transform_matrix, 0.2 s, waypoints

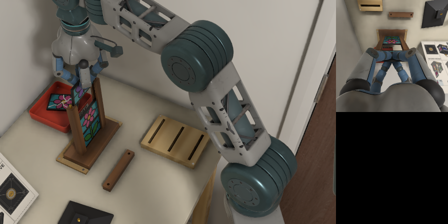R 649 -43 263, 6 2 -100, 46 89 5, 9, tips 0 -14 156, 14 0 156, 0 14 156, -14 0 156. Base. Camera -13 368 1064, 43 -46 -77, -72 -69 1
matrix: -0.888 0.456 0.056 0.649 0.457 0.889 0.023 -0.043 -0.039 0.046 -0.998 0.263; gripper: 0.009; thumb: 0.000 -0.014 0.156; index: 0.014 0.000 0.156; middle: 0.000 0.014 0.156; ring: -0.014 0.000 0.156
base: 0.000 0.000 0.000

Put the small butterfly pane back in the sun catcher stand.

matrix: -0.889 0.457 0.000 0.651 0.457 0.889 0.006 -0.042 0.003 0.005 -1.000 0.258; gripper: 0.000; thumb: 0.000 -0.006 0.152; index: 0.001 -0.002 0.149; middle: 0.000 0.001 0.149; ring: 0.001 -0.002 0.148
